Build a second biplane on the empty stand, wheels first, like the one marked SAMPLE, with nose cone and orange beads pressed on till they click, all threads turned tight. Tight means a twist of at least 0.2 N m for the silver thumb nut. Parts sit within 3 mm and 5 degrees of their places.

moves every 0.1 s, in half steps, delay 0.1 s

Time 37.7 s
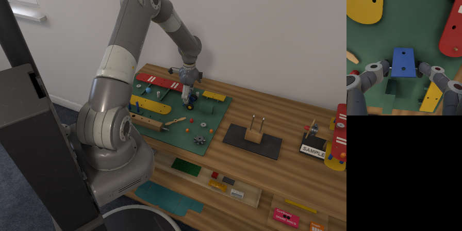C542 R517701512500600503530497595056t500459676i530625657m500539678r470625657e475563452

Rm500496500
Rm500488500
hold
Rt500504499m500497499
Rt500511498i500497503m500492497r500495504
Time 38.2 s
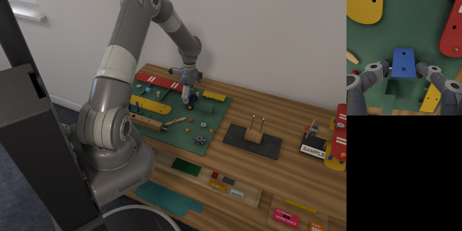C542 R517702512500600503530497595050t500459676i530625657m500532678r470625657e475563452

Rt500517497i500493506m500485495r500493506
R500498500t500516497i500493506m500481494r500493506
R500496500i500492506r500492506
R500492500t500514497i500492506m500484496r500492506
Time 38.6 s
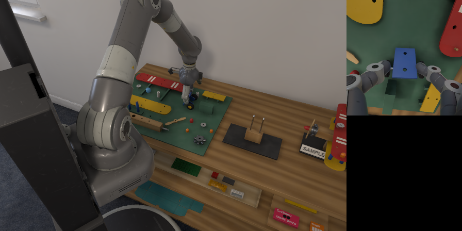C542 R517701512500600503530497595037t500466675i530620661m500526676r470619662e475563452

R500482498t500511498i500492506m500491498r500492506
R500472498t500509499i500492505r500492505
R500462498t500503501i500492505m500501502r500492505
R500456500t500495503i500493505m500511505r500493505
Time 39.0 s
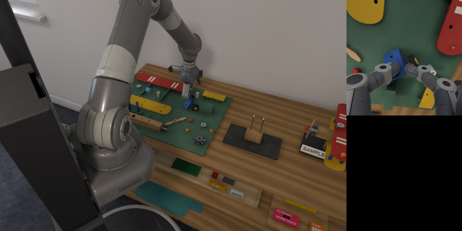C542 R517698512501600503530497595005t500481672i530611668m500509672r470610668e475561451

R500456500i500495503m500512505r500496502
R500462500500500500500t500491502i500518486m500514504r500515489e487482489
R500472500
Rt500496501
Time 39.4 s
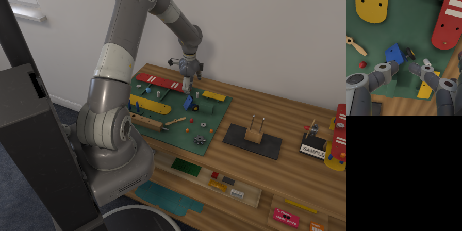C542 R517689512501600503530497595018t500477675i530604672m500518676r470604673e473556448

Rr500510492
R500500500t500497501m500503501
R500498500t500489500m500511500
R500498498500496498500t500481500m500519500
